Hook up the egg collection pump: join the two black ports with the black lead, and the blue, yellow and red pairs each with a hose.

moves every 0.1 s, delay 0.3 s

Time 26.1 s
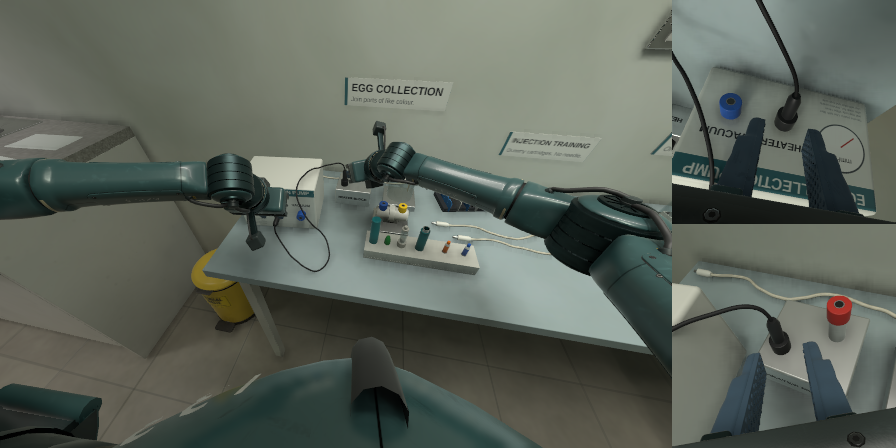C544 R517591388472559575593497537030e586553293 L464591351502582558400501501031e392538296

R551483456493494491500 L536473486500473500500
R552486455491493490500 L534479487500473500500e561480520
R552488455491492489500 L526488489500479501500e548479511
R552489455491492488500 L517495493500485501500e533480504
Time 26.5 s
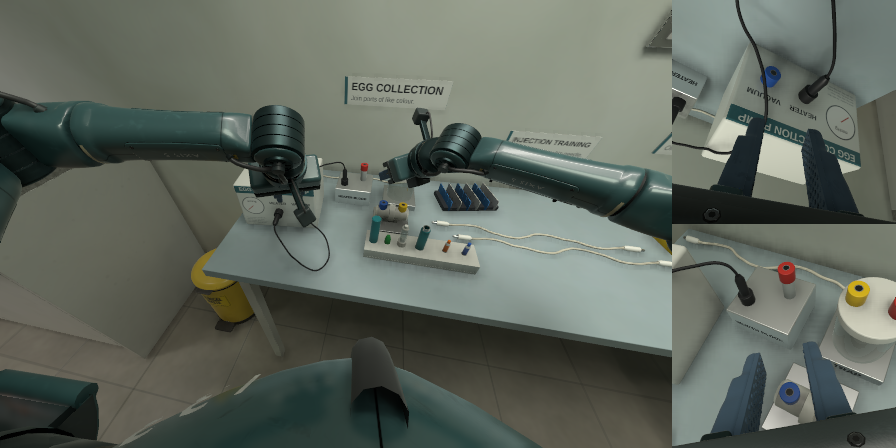C544 R538582370474568568590491543030e607543281 L478576345483582555405501468031e413528308

R552490454490492488500 L508499497e516488500
R552489454490492488500
R553490454490492488500
R554490455490492488500
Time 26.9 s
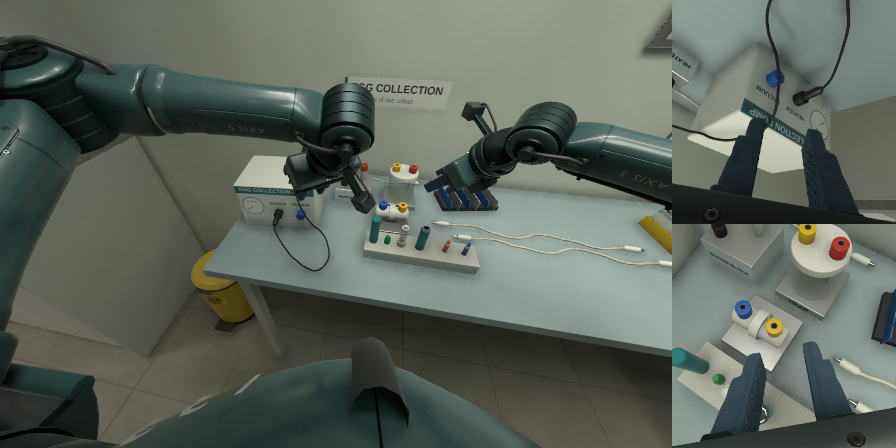C544 R559577351480580557583483554030e621537264 L486573342470582549415500447031e429521311

R554493455489492487500
R551496457490492487500
R541498465491493490500
R529500476493495493500
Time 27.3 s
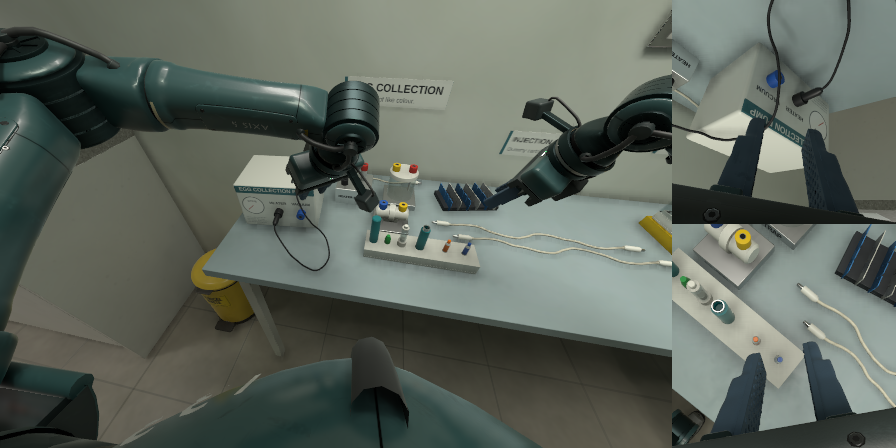C544 R579573334487588545574479563030e628536251 L486572342470582549415500447031e429520310

R515501488496497496500
hold
hold
hold
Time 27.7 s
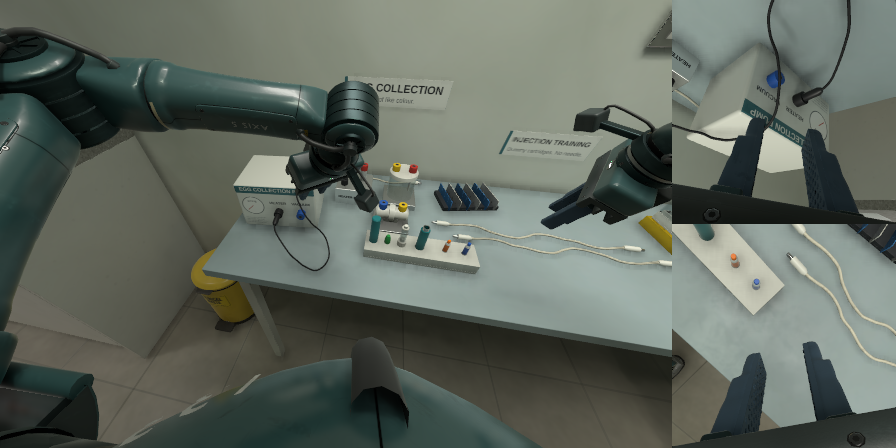C544 R594573321495594534565477572030e632536237 L486572342470582549415500447031e429520310

B500499500
B501496500
L500500500501499500500 B503492499
R501500500 B505488498
L501500500500500500500 B506484498
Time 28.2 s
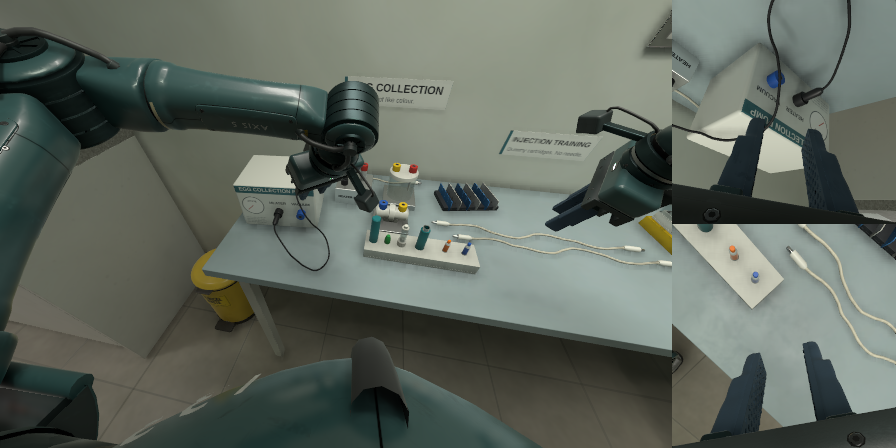C544 R594572321496594534565477572030e632536238 L486572342470582549415501447031e429520310

B508481498
B509477497
B510473497
B511470496
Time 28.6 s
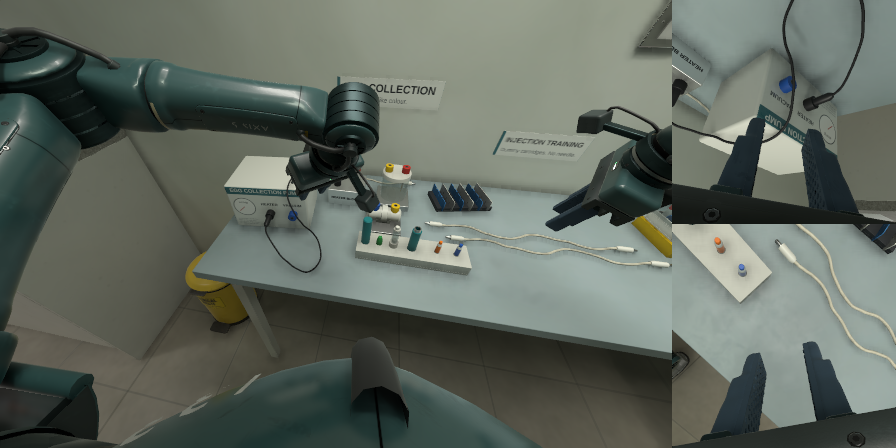C544 R594572321496594534565477572030e632536238 L486572342470582549415501447031e429520311

B513468496
B514466496
B514464496
B514462495
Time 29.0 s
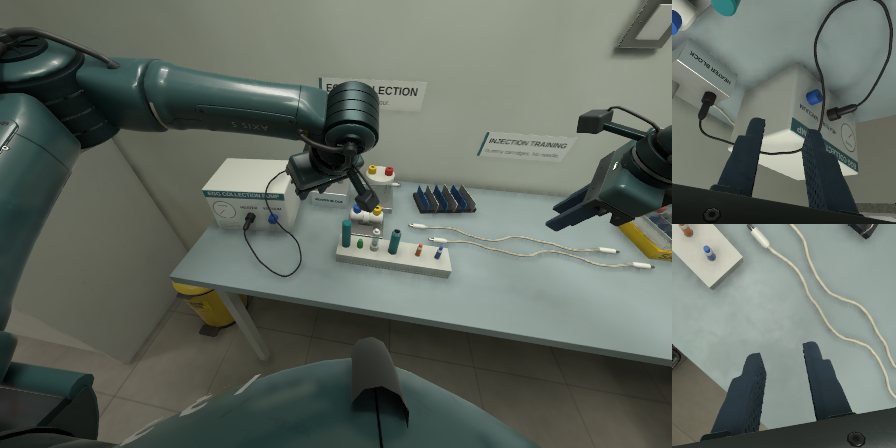C544 R594572321496594534565477572030e632536238 L486572342470582549415501447031e429520311

B515461495
B516460495
B516460495
B515460495
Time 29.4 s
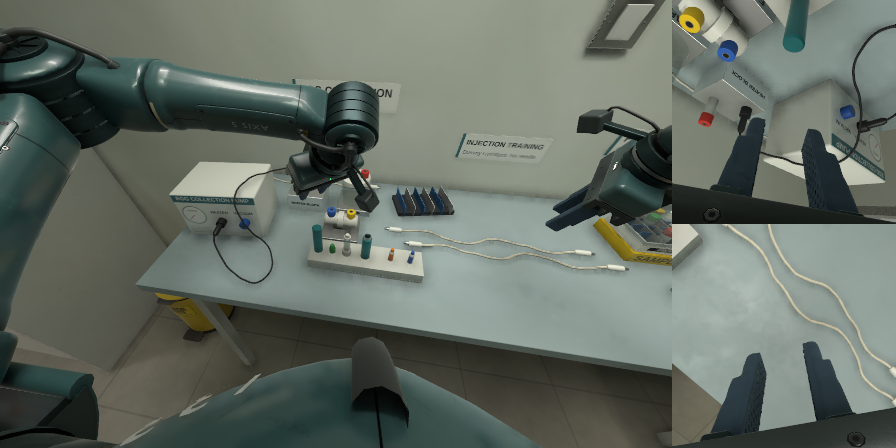C544 R594572321496594534565477572030e632536238 L486572342470582549415501447031e429520311

B515461495
B515462496
B514463496
B513465496
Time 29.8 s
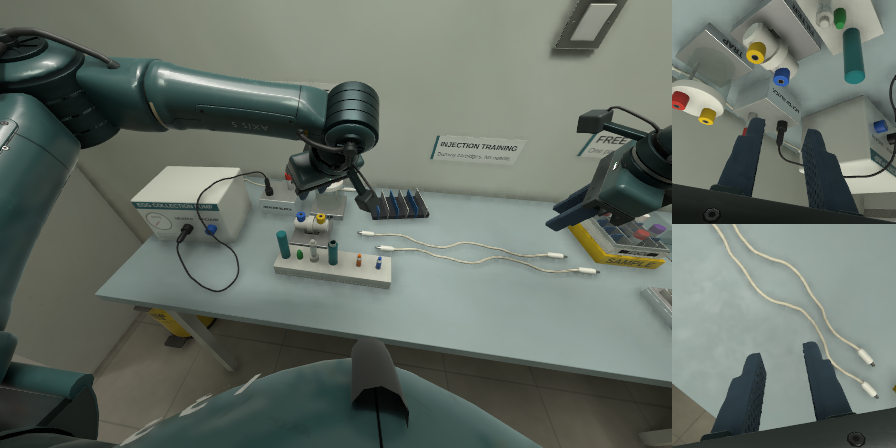C544 R594572321496594534565477572030e632536238 L486572342470582549415501447031e429520310

B512467496
B512470496
B511472496
B510476497
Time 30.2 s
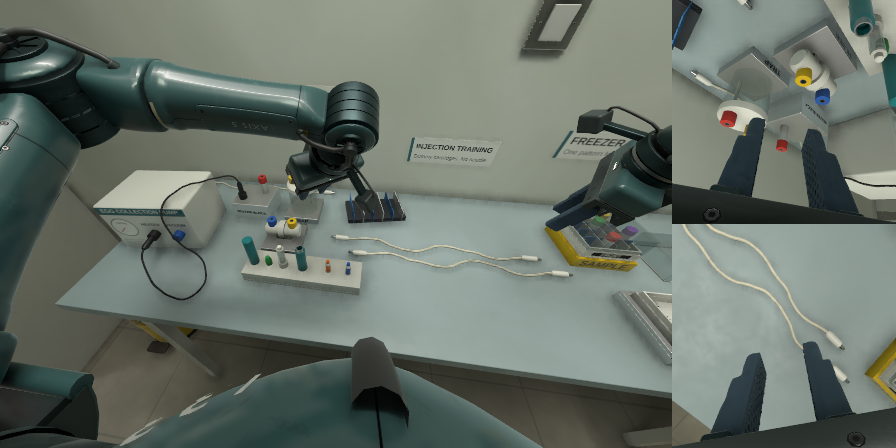C544 R594572321496594534565477572030e632536238 L486572342470582549415501447031e429520310

B508479498
B506483498
B505487498
B503492499
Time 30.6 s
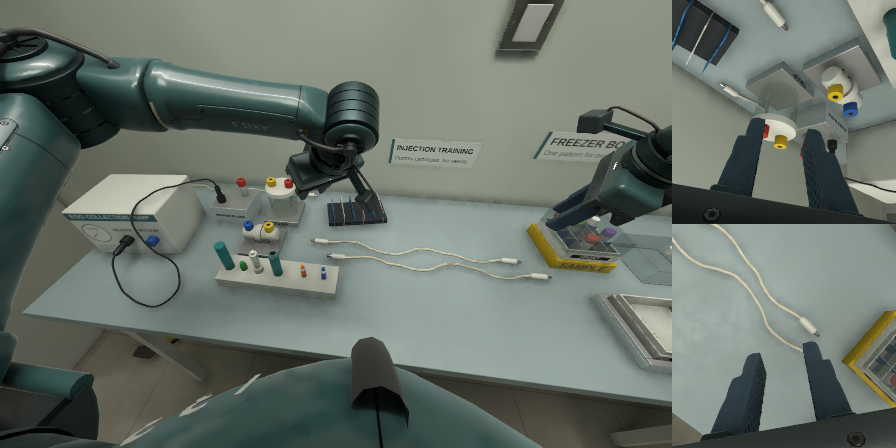C544 R594573321496594534565477572030e632536238 L486572342470582549415501447031e428520310

B502496500
hold
hold
hold
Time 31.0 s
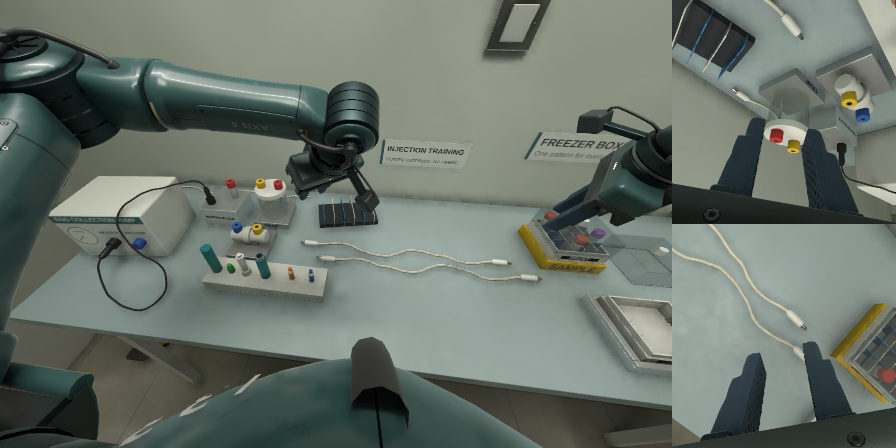C544 R594573321496594534565477572030e632536237 L486572342470582549415501447031e429520310

hold
R502503501498498497500 L503502499500496500500
R503506501495495494500 L507505499500492500500e515495501
R506511503491492489500 L512510498500486500500e528489500
R509513504489489484500 L516512497500481500500e538487499
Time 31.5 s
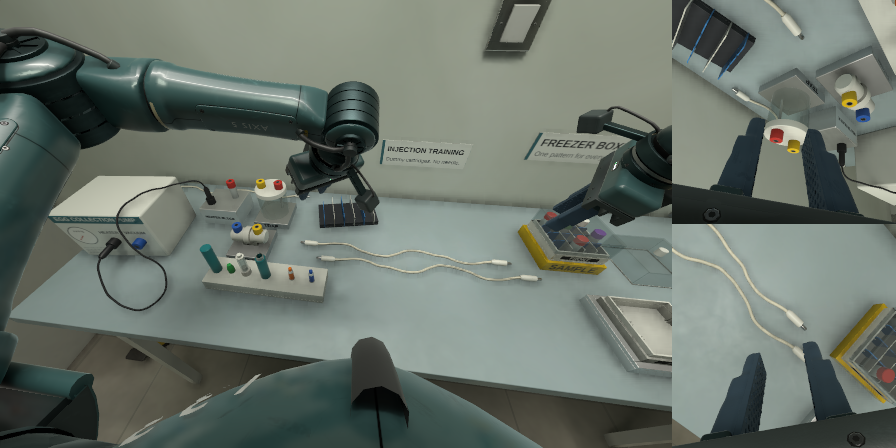C544 R594573321497594533564477573030e632536238 L487573342469582549416501445031e430520311

R510515504487486481500 L520515496500477500500e545490498
R510516504485486480500 L521516496500475500500e548493496
R511517505485486480500 L521519495500475500500e546501496
R511519505486486480500 L519523495500476500500e540512498
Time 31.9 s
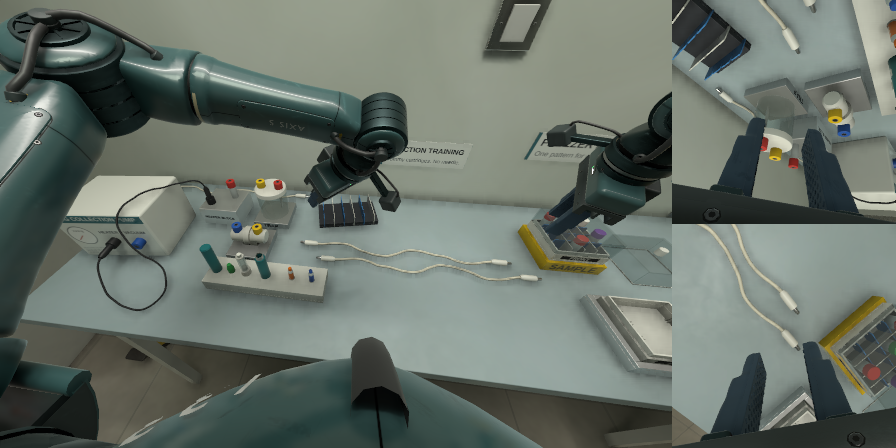C544 R598578322512597519547478585030e629535248 L493577341458582539433501426031e444516310

R509527504487486481500 L515532495500478500500
R507537503487487482500 L510541496500480500500
R505547502488489485500 L505547497500483500500
R504551500491491487500 L501548498500487499500
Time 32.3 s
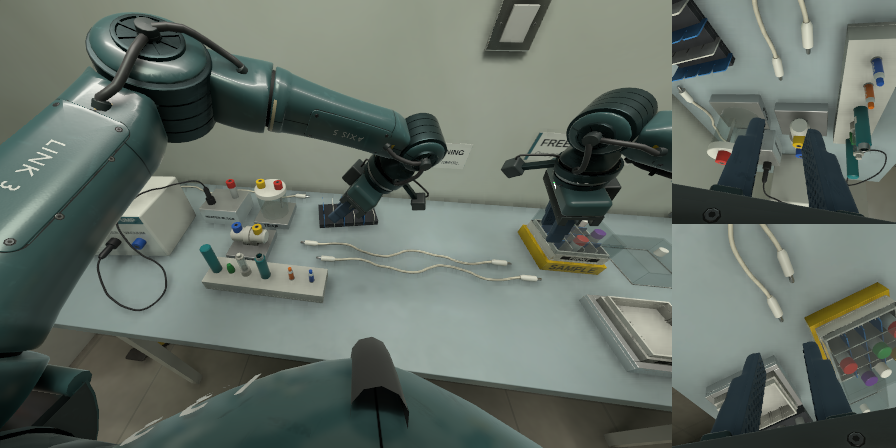C544 R602586324538593503524487596030e623535260 L500587339446582521463500407031e461521309

R502543499494493490500 L500539498500491499500
R501529499496496494500 L499526499500494500500
R500514500498498497500 L500512499
R500505500 L500504500
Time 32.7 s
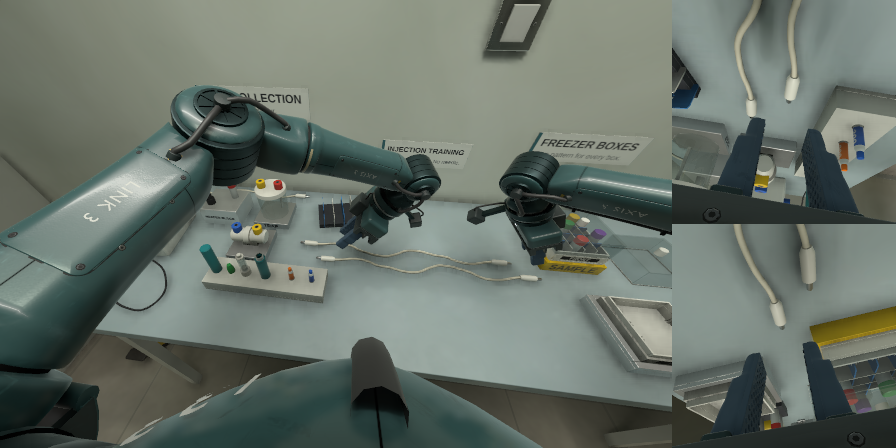C544 R604606324555583497508498600030e618541268 L502606338443582510483500401031e467534310

hold
hold
R506506499500502501496 L494506500500499500495
R512513499500503501492 L488512501500498500492
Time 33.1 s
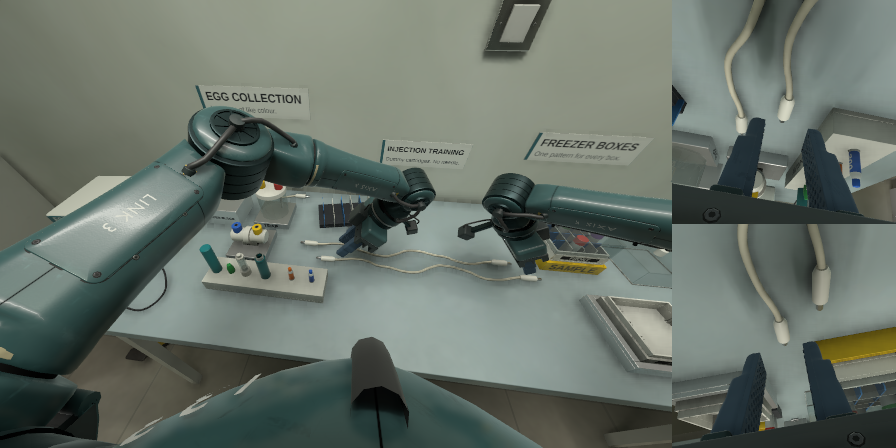C544 R604609324558582496507500600030e617543270 L502609338443582508486500401031e468536310

R518520498500505500500 L483519501500497500500
R518522498500505500500 L483521502
R514521498 L487520501500499500500
R508517499500501500500 L493516500500499500500
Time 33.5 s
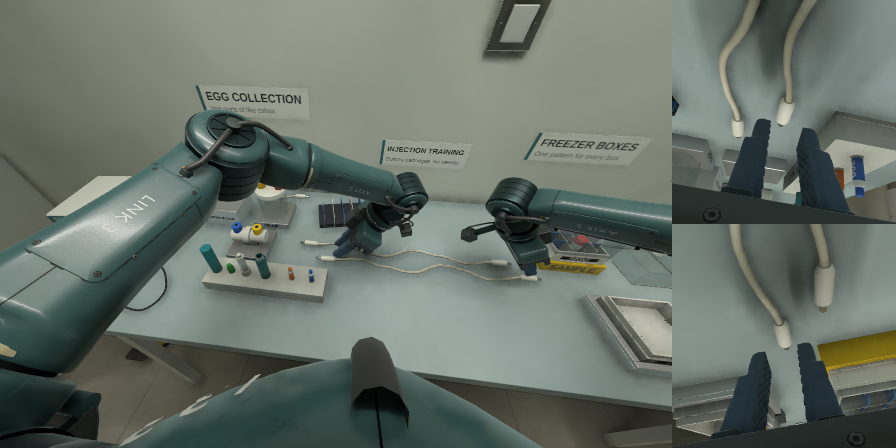C544 R608614324557582494511500599022e618545269 L497614338443582507488500401023e465538311

R503512499500501500500 L498511500
R501508500 L499507500
R500504500 L500504500
hold
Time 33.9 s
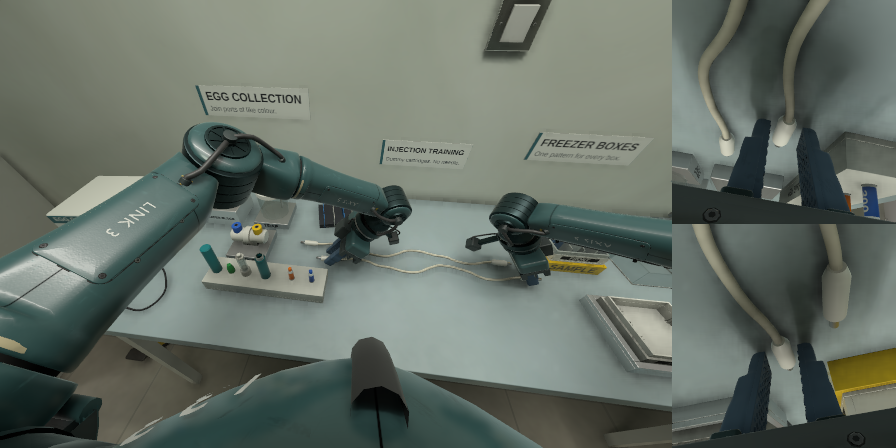C544 R612621323557582492514500599022e618547268 L494620338443582506490500401023e463541312

hold
R500503500500500500477 L500503500500500500478
hold
hold
hold
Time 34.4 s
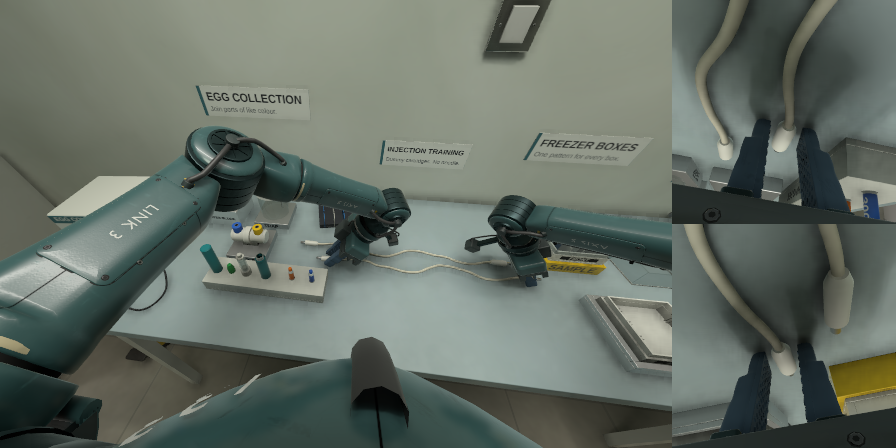C544 R612622323557582492514500599022e618548269 L494621339443582506490501401023e463542312

hold
hold
hold
hold
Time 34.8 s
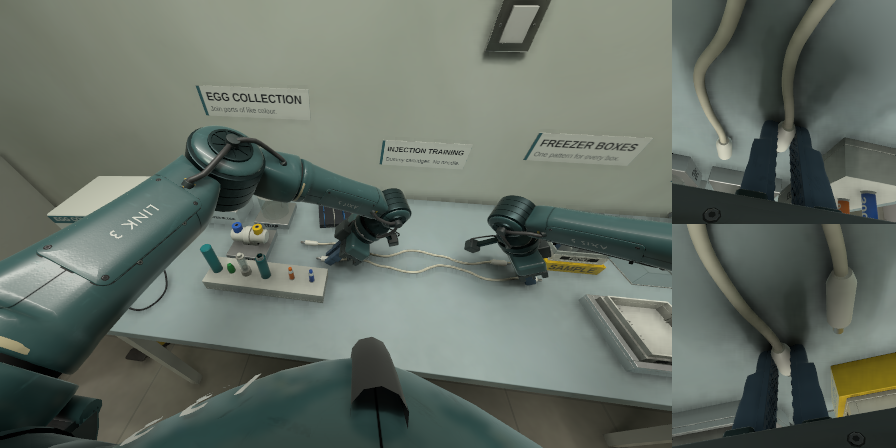C544 R612622323557582492515500599011e618548269 L494621339443582506490501401012e463542312

R500495501 L500498501
R499486501500499501500 L499491501
R493472501501500503500e504485496 L497480501500501499500
R483463501502501506500 L495472499500503499500
R466462503504503511500 L487467499499507500500
R452466504506505516500 L479466498499511501500
R441468504508506519500 L469466498500516500500
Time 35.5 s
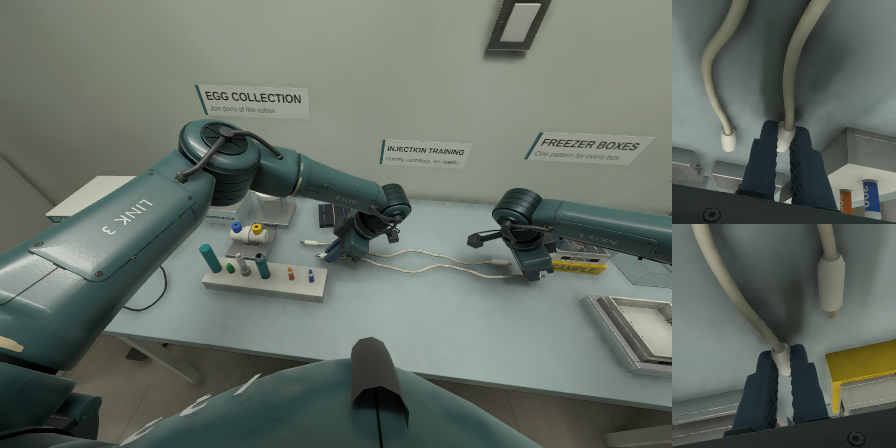C544 R610614323554584493514499599011e619543267 L493616338444582507489501401012e460537312

R436469504509506521500 L463468496500519500500
R434471505509506522500 L459469496500521500500
R434472505508505522500e493492508 L458470495499522501500
R433476505508505522500 L457473495499522501500e445472482
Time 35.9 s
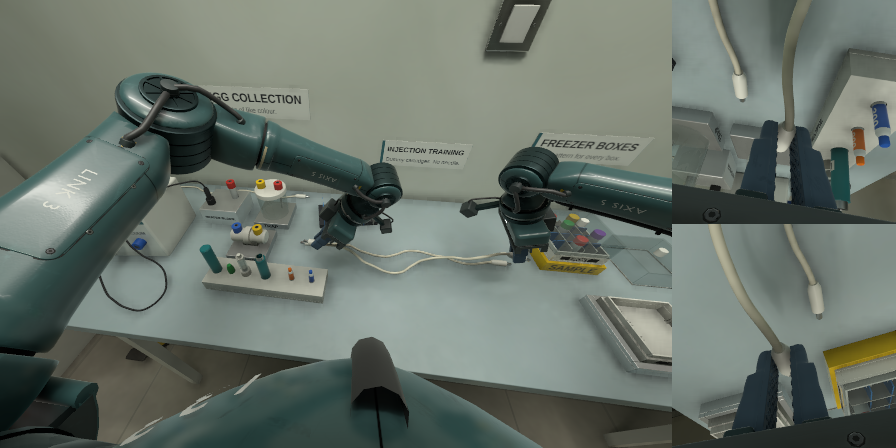C544 R589600325533594499522494597011e619540268 L483602337446582518470501405012e444524312

R431480505508505520500 L456477494499521501500
R430487506507505519500 L454482494500520500500
R429494506507505518500 L452489493500520500500
R429495506507505518500 L450494493499519501500e432508464
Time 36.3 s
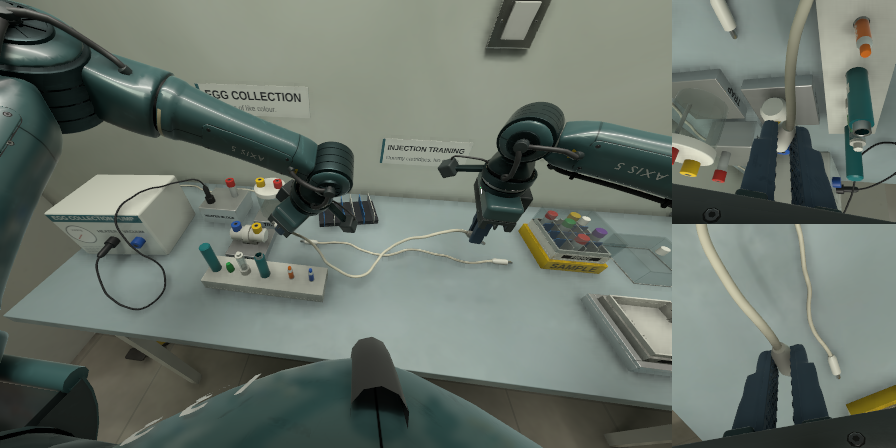C544 R562588327503599510532490594011e615536272 L466589335454582534442500419012e421511305

R428495506507505518500 L450497492499518501500e430523458
R428495506507504517500 L449498492499518500500e428539447
R428495506507504517500 L449499491500518500500e431551435
R429495506507505517500 L448499491500518500500
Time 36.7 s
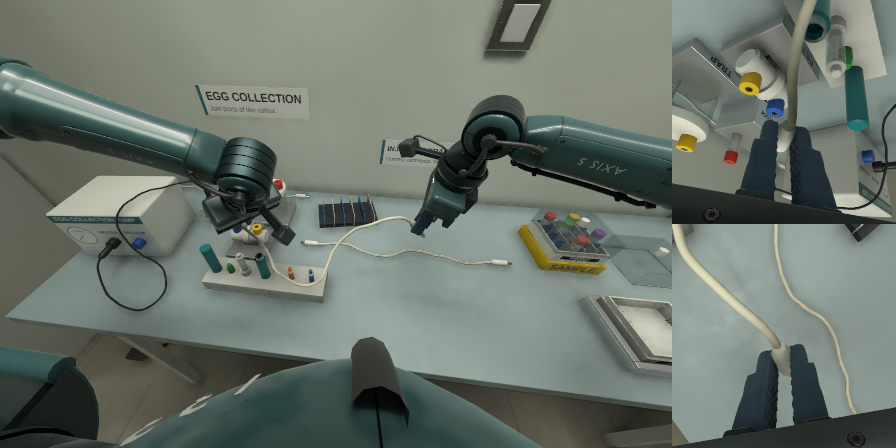C544 R532586330479596520542490590011e606540281 L446585332465582545421500439012e393515291

R430495507507505518500 L448499491500518501500
R430494507507505518500 L449500490499518501500
R430495507507505517500 L450502490499518501500
R431499507507504516500 L451505490499517500500
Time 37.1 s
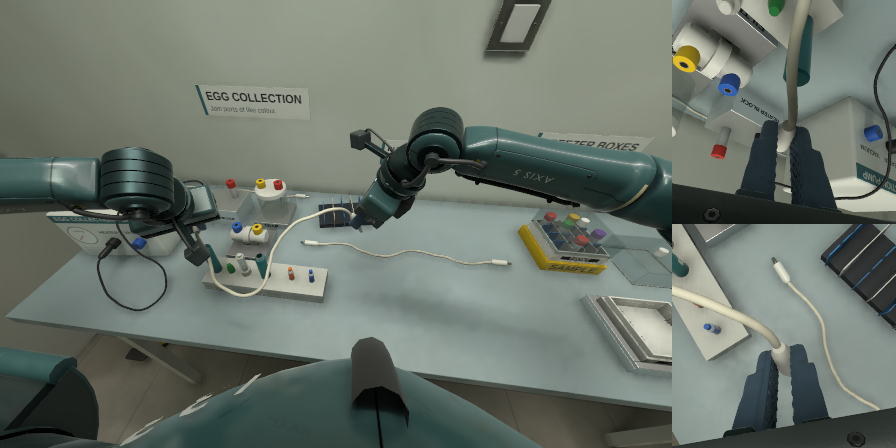C544 R506584332461587530549492587011e597543288 L427585329477582552409501459012e373531269

R432504507507504515500 L452509491499516500500e506541441
R436510506506504513500 L456513491500514500500
R441513506505504511500 L463514493500511500500
R456512505504503508500 L473512494500508501500
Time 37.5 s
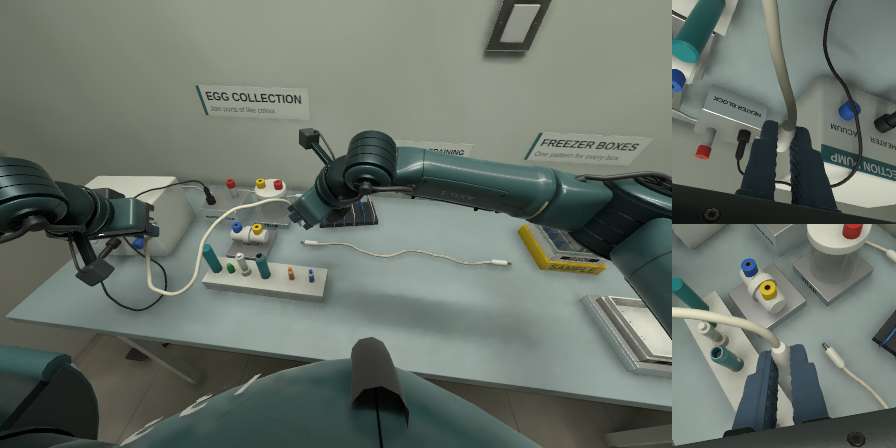C544 R472582335442570542556497583011e575552297 L404586325493582557401501486012e366556231

R471509504503502506500 L483509496500505501500
R487505503 L492504498
R496503501
hold
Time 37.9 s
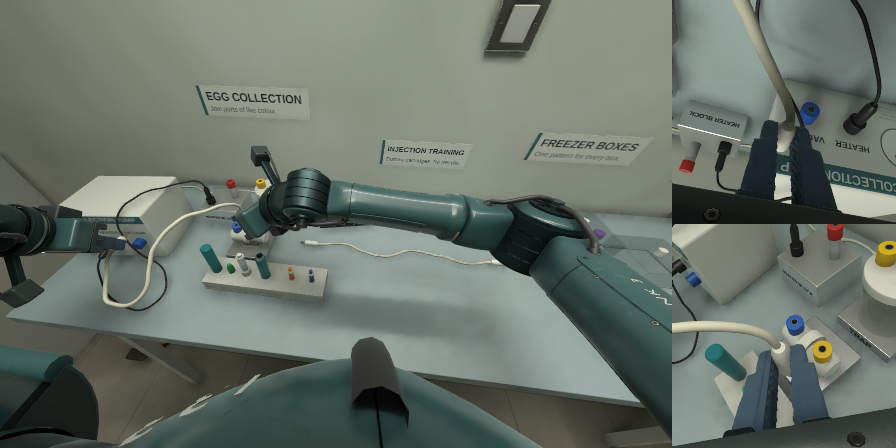C544 R450587337435559548560500580011e560561297 L390591322501582557400500501012e369561220

L500500500
hold
R500501501 L499501500
R498502506 L495505497e503506496
R494503512 L490511494499501500500
R491505518 L488519494
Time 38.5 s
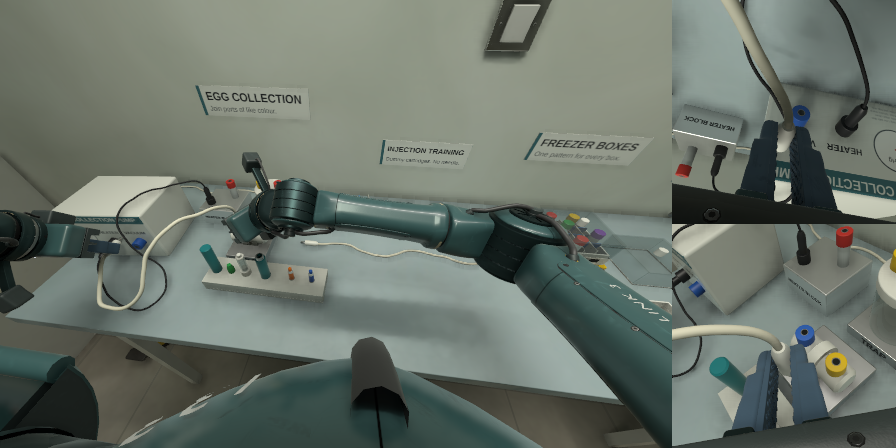C544 R448588337434557549560500580011e558562297 L389592322501582558400500502012e369561220

R489507523 L489525496
R488508525 L493527501e499492497
R488507524501501500500 L497525506e495485505
R488507518 L502519511e492481514
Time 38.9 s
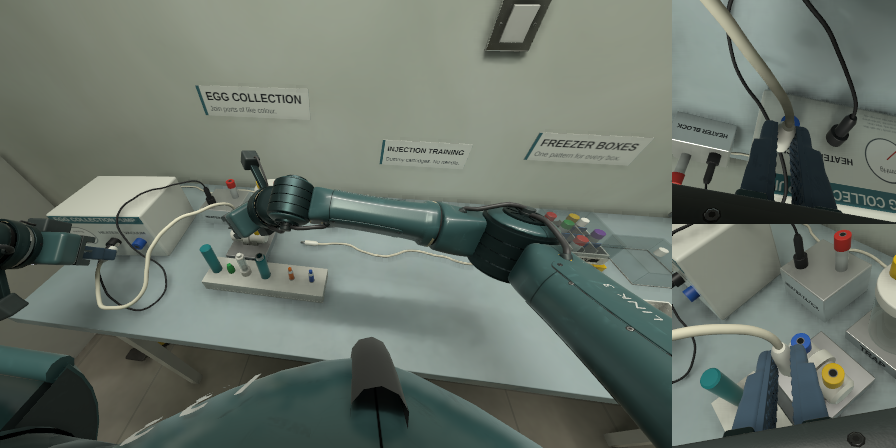C544 R445589343434557549560500580011e554562297 L385597320502582557400500503012e371563216

R490507512 L506513514e491481518
R494505506 L506506511e493484514
R497502503 L504503506e496489508
R499500500 Le499497503
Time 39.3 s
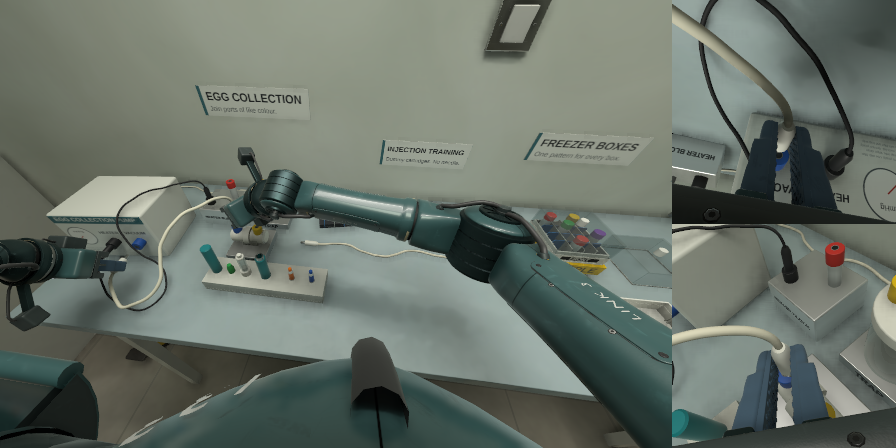C544 R440593352435557550561499580011e546561297 L384607323501582557400500502012e368556220

hold
hold
hold
R499503497499499500500 L497499503
